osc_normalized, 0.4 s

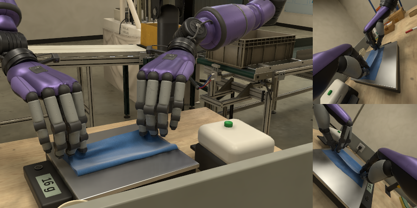R 777 -656 103, 35 13 -93, 87 32 38, 0, tips 26 73 217, 38 92 221, 7 89 218, -22 89 213, -48 92 191. L 761 -445 105, 25 -29 -92, -59 71 -38, 0, tips 26 -72 218, 36 -93 221, 6 -87 218, -22 -88 213, -48 -92 191. Camera 1605 -826 504, -85 41 -34, 43 90 0

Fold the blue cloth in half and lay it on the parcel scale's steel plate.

[0.008, 0.013, 0.031, 0.000, 0.000, 0.000, 0.42, -0.024, -0.396, 0.082, 0.005, 0.321, 0.039, -0.001, 0.183, 0.020, 0.007, 0.171, -0.004, 0.005, 0.178, 0.000, 0.010, -0.010, 0.029, 0.000, 0.000, 0.000, 0.42, -0.017, 0.411, 0.080, 0.010, -0.323, 0.034, -0.001, -0.199, 0.013, 0.001, -0.180, 0.000, -0.001, -0.144, 0.001]
